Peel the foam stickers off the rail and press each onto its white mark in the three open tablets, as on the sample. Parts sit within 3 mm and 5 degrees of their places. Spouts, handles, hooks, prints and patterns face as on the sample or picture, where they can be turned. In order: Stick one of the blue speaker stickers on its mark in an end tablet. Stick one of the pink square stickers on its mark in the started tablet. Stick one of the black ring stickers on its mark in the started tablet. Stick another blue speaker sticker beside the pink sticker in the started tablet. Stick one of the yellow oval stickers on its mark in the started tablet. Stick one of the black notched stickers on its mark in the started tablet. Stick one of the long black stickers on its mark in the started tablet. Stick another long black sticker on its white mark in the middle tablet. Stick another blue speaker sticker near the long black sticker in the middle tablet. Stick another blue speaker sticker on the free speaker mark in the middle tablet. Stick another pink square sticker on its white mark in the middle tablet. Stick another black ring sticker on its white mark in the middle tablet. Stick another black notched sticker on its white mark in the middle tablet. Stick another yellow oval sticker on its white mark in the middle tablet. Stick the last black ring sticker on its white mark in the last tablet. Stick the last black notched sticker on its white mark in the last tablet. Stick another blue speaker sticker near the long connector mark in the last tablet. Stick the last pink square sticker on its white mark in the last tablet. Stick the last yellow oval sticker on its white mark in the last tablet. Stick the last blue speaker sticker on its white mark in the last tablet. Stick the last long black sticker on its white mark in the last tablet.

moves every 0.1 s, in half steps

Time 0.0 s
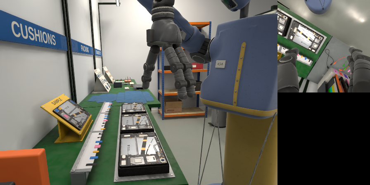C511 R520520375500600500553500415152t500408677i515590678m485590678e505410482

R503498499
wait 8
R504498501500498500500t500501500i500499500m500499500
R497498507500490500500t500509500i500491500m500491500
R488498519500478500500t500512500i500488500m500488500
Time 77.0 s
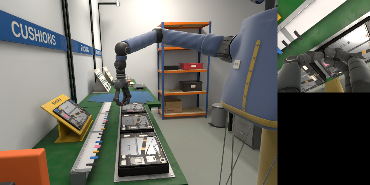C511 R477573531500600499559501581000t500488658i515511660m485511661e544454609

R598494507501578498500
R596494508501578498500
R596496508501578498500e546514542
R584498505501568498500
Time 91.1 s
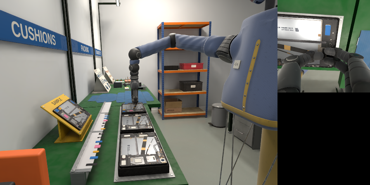C511 R494580575500600501491499600000t500488659i515510660m485510660e577462635

Rt500504500i500496500m500495500
Rt500501499i500499499m500499499
Rt500501499i500498499m500498499
Rt500501499
R503500499
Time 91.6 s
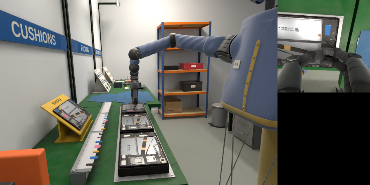C511 R494580574500600501491499600000t500491658i515507659m485507659e577462635

R503502499
R503504499
R501508498
R501514498
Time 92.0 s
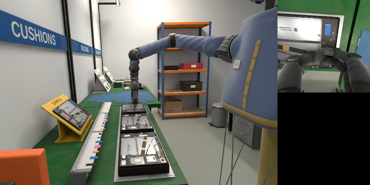C511 R494581575500600501491499600000t500491657i515506659m485506659e577462635

R503520497
R503522499
R503520499
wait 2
R503502499t500500501i500500502m500500502
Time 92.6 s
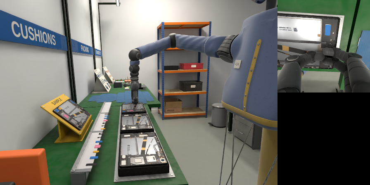C511 R494582575500600501491499600000t500491656i515506658m485507657e576462635

R501484496t500496502i500504502m500504502
R497476486t500492502i500509502m500509502
R490472470t500492501i500510501m500509501
R476476447
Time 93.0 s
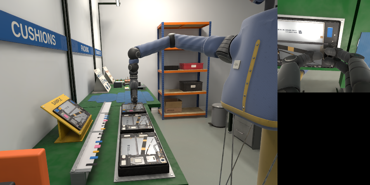C511 R492578572500600500491500600007t500484659i515514660m485514660e575461633

R462482427i500503500
R450486409e418468440
R444488398501500498500e408468427
R443488395e410476423
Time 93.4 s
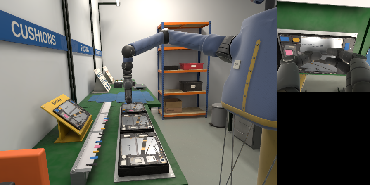C511 R481576553501600501492499600011t500482658i515516660m485516660e557453620

R443490395498500499500e415484421
R444490396e420486419
R445494394
R443494394
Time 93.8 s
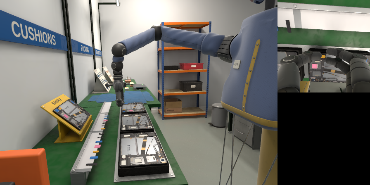C511 R468574530502600501492499600012t500482658i515516660m485516660e538449601

R444498398500500500500
R449498407
R458498421500498500500
R473498444e467504448
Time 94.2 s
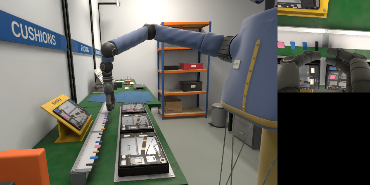C511 R456575509503600501491499600012t500482658i515516660m485516660e524449582

R484500466e480504468
R493498486e492504488
R500496496
hold
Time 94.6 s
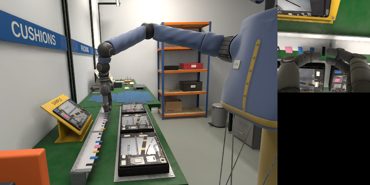C511 R454575505503600501491499600012t500482658i515516660m485516660e522449577

hold
R501506498
R501514498498500499500
R501516498
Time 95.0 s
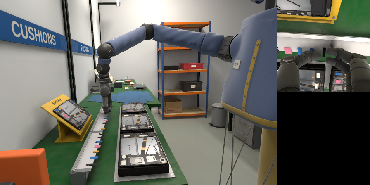C511 R454577505503600500491500600012t500482658i515516660m485516660e521450577

R501514498
R503510499
R503506499
hold
hold
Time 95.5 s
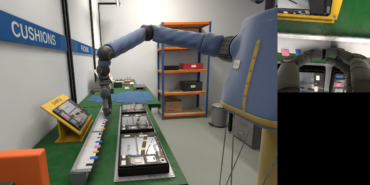C511 R453579505503600500491500600011t500482658i515516659m485516660e521452578

Rt500505500i500496501m500495500
hold
Rt500505500i500496501m500495500
Rt500504501i500496501m500495500
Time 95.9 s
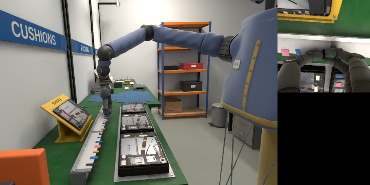C511 R453579505503600500491500600003t500487659i515513660m485512661e521452578

Rt500499500i500501500m500499499
Rt500500499i500499499m500498498
R503498497
R503488497
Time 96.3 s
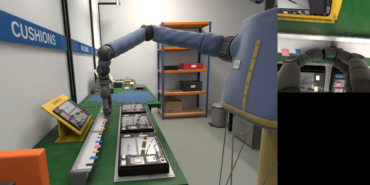C511 R454579505503600500491500600003t500486658i515512659m485512660e521452578

R512478498i500499500
R527472498t500501499
R553474495499500502500
R583478492
